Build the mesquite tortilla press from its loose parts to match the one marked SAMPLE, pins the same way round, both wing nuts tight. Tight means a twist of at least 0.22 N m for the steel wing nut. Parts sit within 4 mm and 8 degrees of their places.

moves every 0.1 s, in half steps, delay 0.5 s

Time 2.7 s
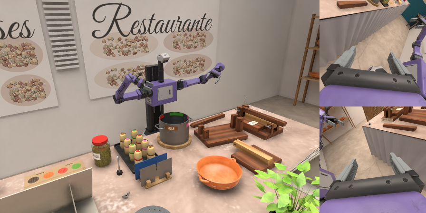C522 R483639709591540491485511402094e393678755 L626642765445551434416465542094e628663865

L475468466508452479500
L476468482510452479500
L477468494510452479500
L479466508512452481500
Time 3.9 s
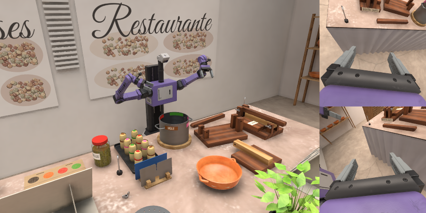C522 R483639709591540491486511402094e393678755 L615628752520569430405495469094e619640856

hold
hold
hold
R500494500 L500494500
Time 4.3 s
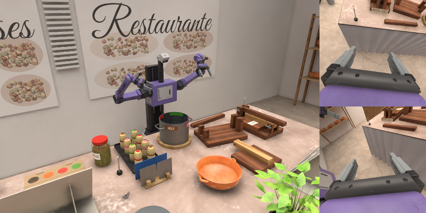C522 R483639709591540491486511402094e393678755 L614626755529570435409500459094e617637856

R500484500e500486500 L500486500e504490496
R500472500e500472500 L500472500e504476496
R500458500e500458500 L500458500e504462496
R500446500e500446500 L500446502e500448498
R500434500e502436498 L500432502e496438496
R500430500e502434498 L500430500e496436496
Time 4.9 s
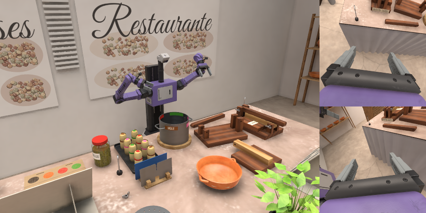C522 R483638709591540491486511402094e393678755 L614625755529571436409500459094e616636856

R500432502e502436498 L500434500e498436498
R500434502e502438498 L500436500e498436498
R500440500e500440500 L500440500e500440500
R500440500e500440500 L500440500e500440500
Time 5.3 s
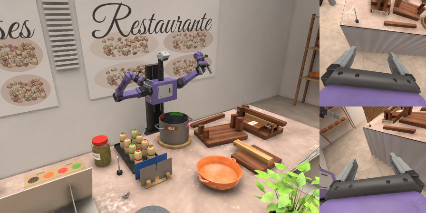C522 R483631709591540491486511402094e393670755 L613618755529571436409500459094e616629855

R500440500e500440500 L500438500e500440500
R500440500e500440500 L500440500e500440500
R500440500e500440500 L500440500e500440500
R500442500e500442500 L500442500e500442500
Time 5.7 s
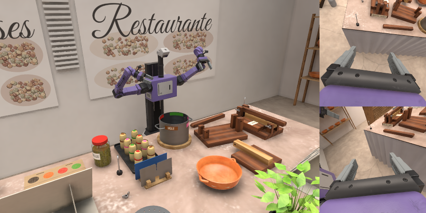C522 R483622709591540491486511402094e393663755 L614609755529571436409500459094e616622855

R500440500e500442500 L500442500e500442500
R500442500e500442500 L500444500e500442500
R500442500e500442500 L500442500e500442500
R500444500e500442500 L500442500e500442500
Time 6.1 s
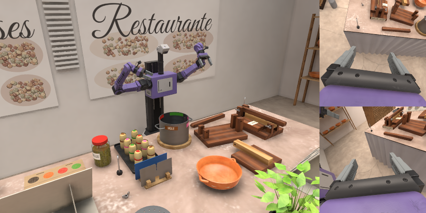C522 R483611709591540491486511402094e393652755 L613599755529571436409500459094e616610855

R500444502e500444502 L500442500e500442500
R500442502e500442500 L500442500e500442500
R500442500e500444500 L500444500e500442500
R500442500e500442500 L500444502e502444500
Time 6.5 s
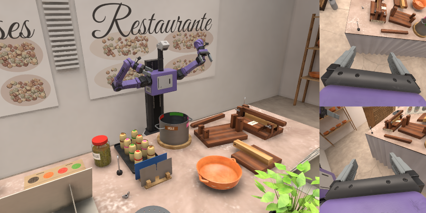C522 R483604709591540491485511402094e393645755 L613591755529571436409500459094e616604855

R500442500e500442500 L500444502e502442500
R500448500e498444502 L500446502e504444502
R500456500e496450504 L500454500e504448504
R500468500e496464504 L500466500e504462502
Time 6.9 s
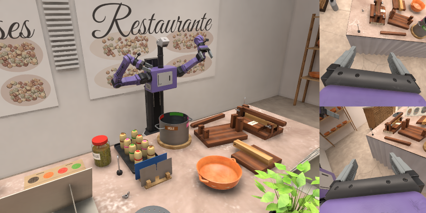C522 R483595709591540491486511402094e393636755 L613583755529571436409500459094e616595855

hold
R500490500
hold
hold
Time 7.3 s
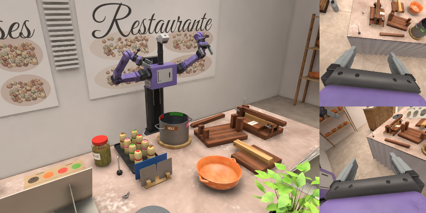C522 R483587709591540491486511402094e393628755 L613574755529571436409500459094e616587855

hold
hold
B501500500
B506500498
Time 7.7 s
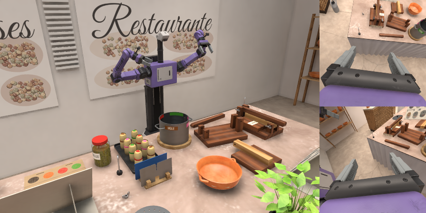C522 R483584709591540491485511402094e393623755 L613571755529571436409500459094e617582855

B515500495
B525500491
B535500488
B545499485
B553499482
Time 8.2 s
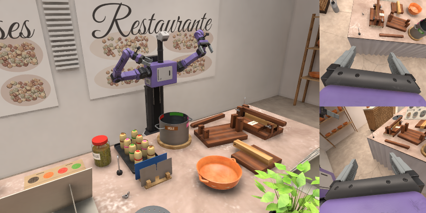C522 R483584709591540491485511402094e393623755 L614571755529571435409500459094e617582855

B560499480
B565499479
B570499477
R500500498 B572498476
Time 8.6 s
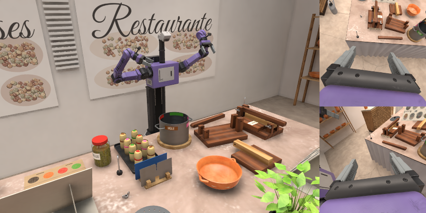C522 R485584698591540488482511402094e397623747 L618571740527570434408500462094e624582840

B573498476
L498500498 B572498476
B570499478
B567499479
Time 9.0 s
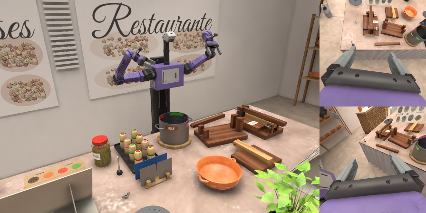C522 R490584680590540483477511403094e403623735 L624571714524571433406500466094e634582818

B561499480
B554499481
L498498504 B546499484
R498498506 B538499488
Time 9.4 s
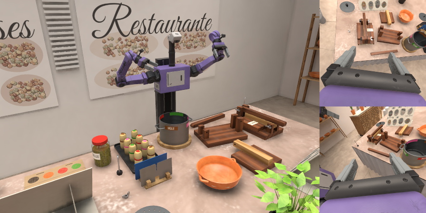C522 R493584655589540477471511405094e411623716 L630571680519571432404500473094e647582783

B528500492
B517500496
hold
hold
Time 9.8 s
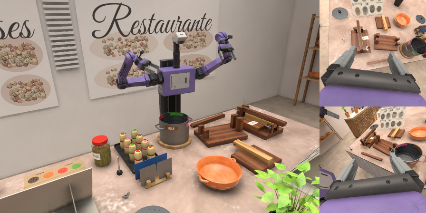C522 R495584632587540472465512407094e417623697 L633572649515571431402500479094e657582747

hold
hold
hold
hold
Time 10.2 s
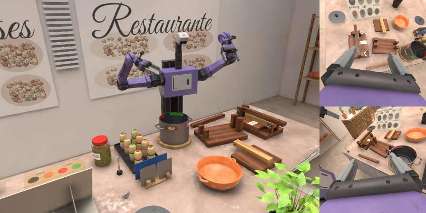C522 R496584625587540471463512408094e419623691 L634572639514571431402500481094e660582737

hold
hold
hold
hold
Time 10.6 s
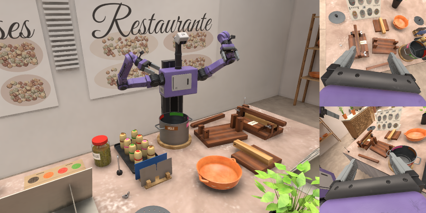C522 R496584626587540470463511408094e419623691 L634571640514571431402500481094e660582737

hold
B501500497
B504500488
B509500474
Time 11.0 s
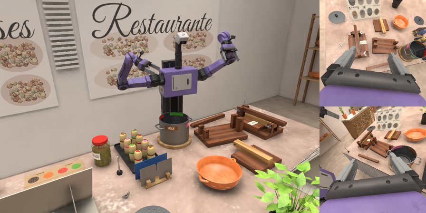C522 R496584626587540470463511408094e419623691 L634571640514571431402500481094e660582737

R498502498 L498500496 B514500460
B518499448
R496502498 L496502494 B521499439
B524498431
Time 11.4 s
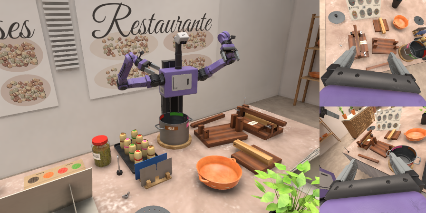C522 R495584626587540470463511408094e419623691 L633571640513571430402500481094e660582737

B526498425
L498500498 B528498420
B529498420
R498500500 B529498420
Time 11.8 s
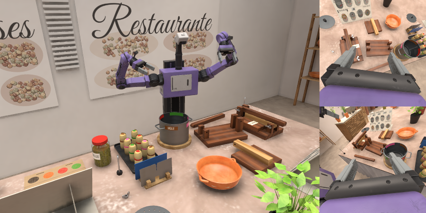C522 R482584627582540460452511413094e415623699 L621571623505571429400500493094e659582720

B527498422
B525498427
B523498435
B520499444
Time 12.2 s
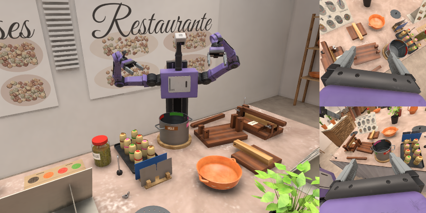C522 R459584632572540443435511425094e409623716 L593571598490571430401500515094e652582686

B516499455
R504498500 L504500502 B511499467
R504498500 B507499480
L506498503
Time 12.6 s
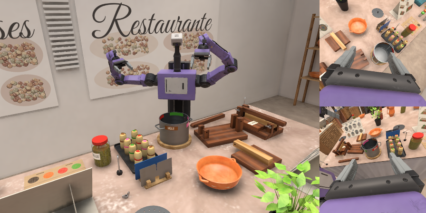C522 R434584643556540428419511443094e406623739 L557571578473571435407500538094e632582645

R504498498
hold
hold
L500500500
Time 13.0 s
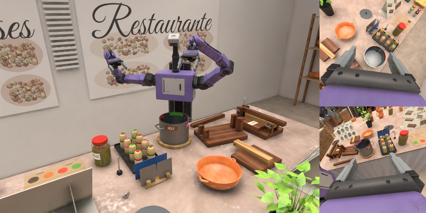C522 R425584649549540422413511452094e407623748 L540571572467571438412500547094e622582631

hold
hold
hold
L503510494500504500500
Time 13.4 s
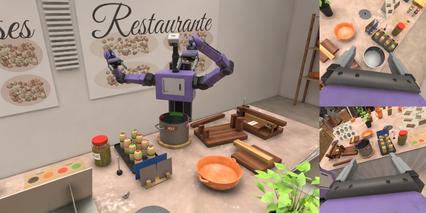C522 R425583649548540422413511452094e407623748 L541571572467571438412500547094e622582631

L505524486500510500500
L512550471500518500500
L520576456500528500500
L532600447500536500500
L540616445500540500492
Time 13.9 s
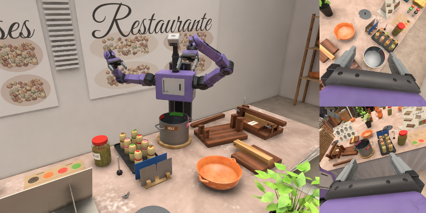C522 R425584648548540422413511452094e407623748 L541571572467571438412500547094e623582631

L546626450500542500500
L553630456500540500483
L557632463500538502500
L562634469500536502486
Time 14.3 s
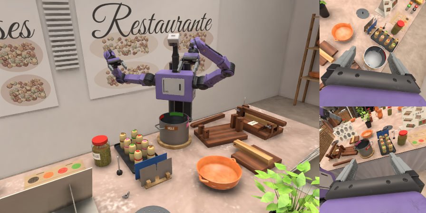C522 R425584649549540422413511452094e407623748 L542577569462571440415500553094e626586629

L564634475500534502500
L567636480500532500490
L567636486500532500500
L569636490500530500494
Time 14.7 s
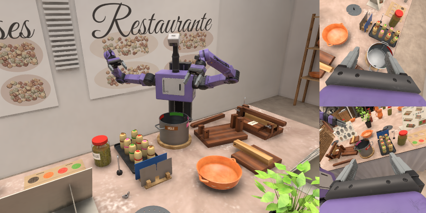C522 R425584649548540422413511452094e407623748 L549597560449571451430500572076e637602630

L572634496500530500500
L574632498500528500500
L574630500500526500500
L568626500500524500500
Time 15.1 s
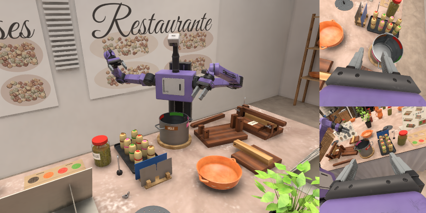C522 R425584648548540422413511452094e407623748 L557615557442570459443500582052e644610633

L548616500500518500500
L526602498502514500500
L508578497
L498556498
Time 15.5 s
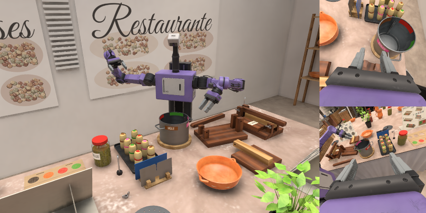C522 R425584649549540422413511452094e407623748 L568635556436571469456500590046e650617639

L496532498
hold
hold
hold
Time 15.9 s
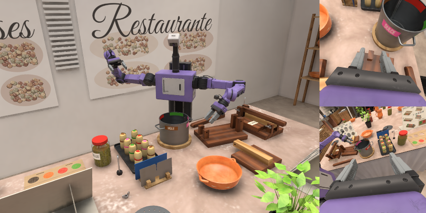C522 R425584649548540422413511452094e407623748 L577655555433570477467500594046e652621642

hold
L496506498
L492514497498500498500
L485526493
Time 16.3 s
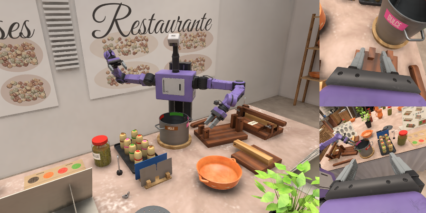C522 R425584648548540422413511452094e407623748 L576660555433571478468499595046e652622642

L483536491
L481542492
L481542493
L484536495
L488526497
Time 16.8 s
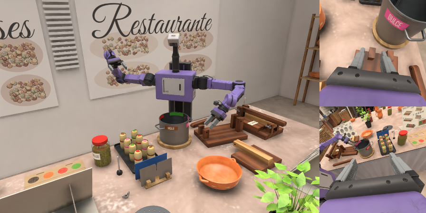C522 R425584649548540422413511452094e407623748 L576661555433571478468500595046e652622641

hold
hold
L500504500
L500502500500500500460
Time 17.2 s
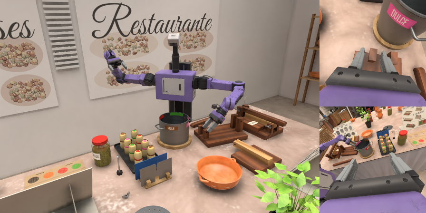C522 R425584648548540422413511452094e407623748 L573668553433571477468500595046e650623639

L500502500500500500460
L500500500500500500460
L500500500500500500474
hold
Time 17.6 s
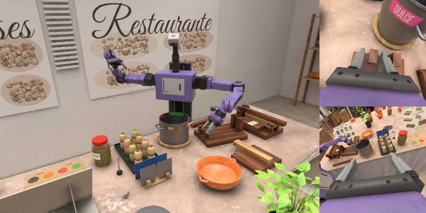C522 R425584649548540422413511452094e407623748 L571670553433571477468500595046e649623638

hold
L497500506500502500500
L493500517500506500500
L490500529500510500500
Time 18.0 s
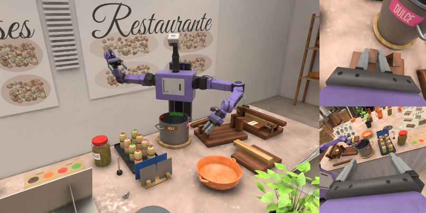C522 R425584648548540422413511452094e407623748 L571670553433571477468500595027e649623638

L485500539500514500500
L484500545500516500500
L484500545500516500500
L483500542500514500500
L487500533500510500520
L490500523
hold
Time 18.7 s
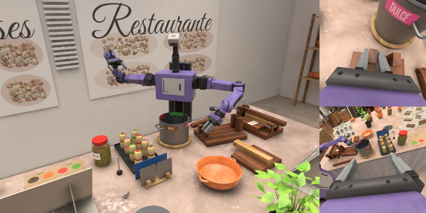C522 R425584648548540422413511452094e407623748 L570670557432571480473501596027e650623640

hold
hold
hold
hold
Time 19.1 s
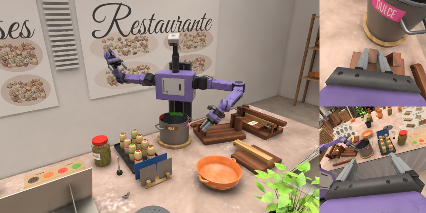C522 R425584648549540422413511452094e407623748 L568671562431571484479501598041e651623641

hold
L506488502
L512472501
L524448494500496500500
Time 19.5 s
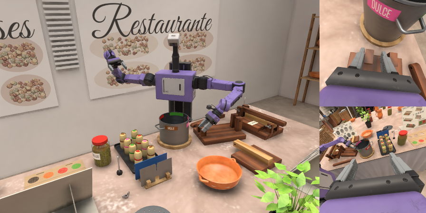C522 R425584649548540422413511452094e407623748 L567670563431571485480501598047e651623641

L535430483500490500500
L537430459500476500500
L537442435500462502500
L533456415500452500500
L535464407500448500500
L536468405500446500500
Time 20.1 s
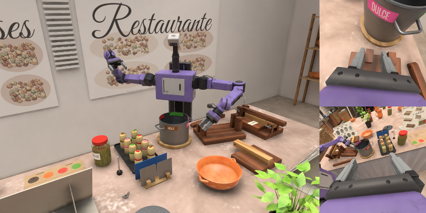C522 R425584648548540422413511452094e407623748 L570666563431571485479501598047e652622643

L540472406500446500500
L545474408500444502500e484498475
L547476412500444500509
L551478416500444500500
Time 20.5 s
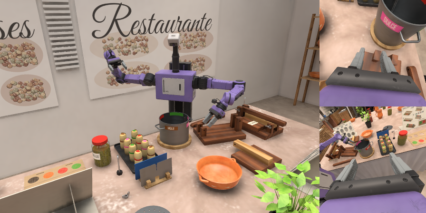C522 R425584649548540422413511452094e407623748 L574658556434571475465501594047e652621642

L556480419498444500507
L558482423498444500500
L562486427498444500508
L565490430500444500500
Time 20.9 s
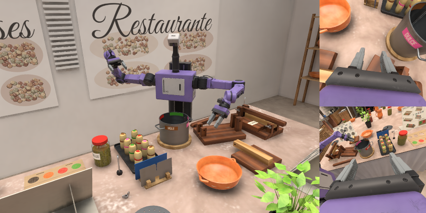C522 R425584648548540422413511452094e407623748 L581653540445571456438500578049e649620638

L567494434500444500507
L569496440498444500500
L570498446498444500507
L572502450498444498500
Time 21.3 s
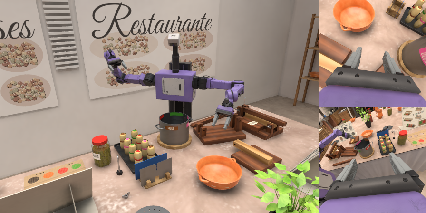C522 R425584648548540422413511452094e407623748 L588650529457571444420500560063e647619635

L573504456500446498500
L573508460500446498500
L573510464500446500500
L574512470500444500500
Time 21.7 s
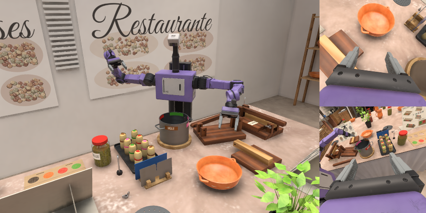C522 R425584648548540422413511452094e407623748 L599649518477571433405499532085e643617631

L574514476498444500500
L573514482498444498500
L571518486498444498500
L569526488500446498500
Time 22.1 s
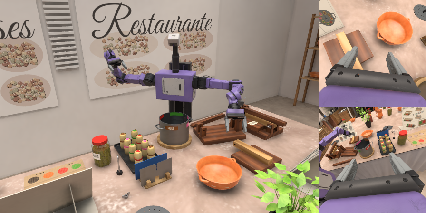C522 R425584648548540422413511452094e407623748 L609650512494571430400500508085e641617629

L565538489500448500500
L553556488500462500500
L535568487500476500500
L521566488
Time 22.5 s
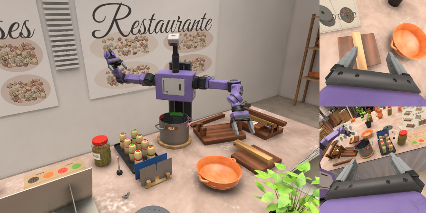C522 R425584648548540422413511452094e407623748 L621652507517571431403499476085e636616625

L511552491
hold
L502516498
hold
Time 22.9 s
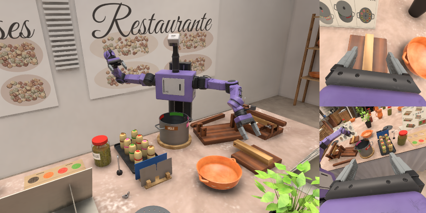C522 R425584648548540422413511452094e407623748 L630658505533571438412499453085e631617621

hold
hold
hold
L504512496
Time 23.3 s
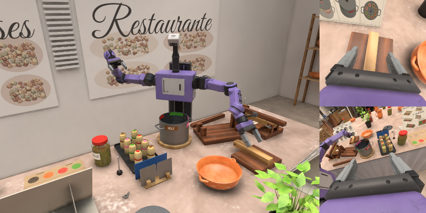C522 R425584648548540422413511452094e407623748 L632665504535571439414499450085e629619620

L505524492500498498500
L511540485
L510550481
L513550483502498500500
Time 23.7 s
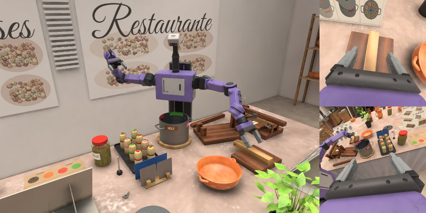C522 R425584648548540422413511452094e407623748 L632666504535571439413499450085e629620620

L509542485
hold
L502514496
hold
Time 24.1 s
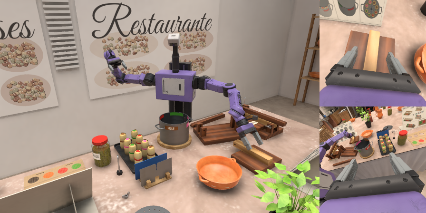C522 R425584649548540422413511452094e407623748 L633670502536571439414500449085e627621619

L500502500498500500460
L500500500500500500460
L500500500500500500460
L500500500500500500460
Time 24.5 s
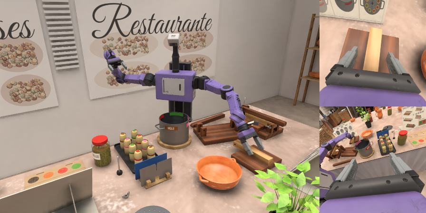C522 R425584648548540422413511452094e407623748 L635676500536571440414500449085e622624616

L500500500500500500460
hold
hold
hold
